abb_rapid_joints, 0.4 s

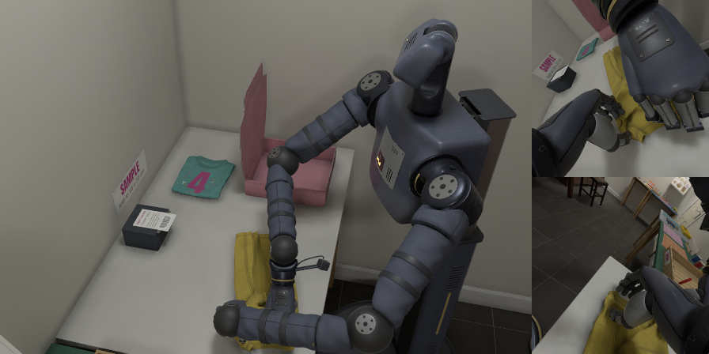R joints 55 2 -90 81 51 -47 15, 412 194 43, -8 3 -100, 35 94 0, 34, tips 15 22 124, 21 71 125, 4 71 125, -12 72 122, -28 73 109. L joints 55 36 -71 68 103 -69 -76, 530 168 42, -8 0 -100, 10 100 -1, 34, tips 15 -22 124, 21 -71 125, 4 -72 125, -13 -72 121, -28 -74 110. Torso joints 728. Base. Camera 639 1026 1264, -15 -76 -63, -98 20 0
T_ROB_R: MoveAbsJ [55.0,2.0,-89.6,81.2,51.5,-47.1,14.9], vmax, fine, tool0;
T_ROB_R: g_MoveTo 33.9;
T_ROB_R: Set_thumb [15.2,22.3,124.1];
T_ROB_R: Set_index [20.7,71.5,125.5];
T_ROB_R: Set_middle [4.3,71.0,125.2];
T_ROB_R: Set_ring [-12.4,71.7,121.8];
T_ROB_R: Set_little [-27.7,73.4,108.9];
T_ROB_L: MoveAbsJ [54.6,35.9,-70.6,67.7,103.4,-68.7,-76.0], vmax, fine, tool0;
T_ROB_L: g_MoveTo 34.2;
T_ROB_L: Set_thumb [14.8,-22.3,124.2];
T_ROB_L: Set_index [21.1,-71.1,125.2];
T_ROB_L: Set_middle [4.3,-71.8,125.2];
T_ROB_L: Set_ring [-12.8,-71.6,121.3];
T_ROB_L: Set_little [-27.9,-74.1,109.6];
Set_torso [728.0];
Set_base [0.0,0.0,0.0];

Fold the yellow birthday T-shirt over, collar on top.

T_ROB_R: MoveAbsJ [54.6,1.7,-89.7,80.4,51.7,-46.4,14.1], vmax, fine, tool0;
T_ROB_R: g_MoveTo 33.5;
T_ROB_R: Set_thumb [15.4,22.3,124.1];
T_ROB_R: Set_index [20.6,71.2,124.8];
T_ROB_R: Set_middle [4.3,71.1,125.2];
T_ROB_R: Set_little [-27.6,73.6,108.9];
T_ROB_L: MoveAbsJ [54.5,35.7,-70.8,67.6,102.9,-68.4,-75.6], vmax, fine, tool0;
T_ROB_L: g_MoveTo 34.0;
T_ROB_L: Set_thumb [15.0,-22.2,124.2];
T_ROB_L: Set_index [21.1,-71.2,125.1];
T_ROB_L: Set_middle [4.3,-71.8,125.1];
T_ROB_L: Set_ring [-12.7,-71.7,121.2];
T_ROB_L: Set_little [-27.9,-74.3,109.6];
Set_base [-0.2,0.0,0.0];
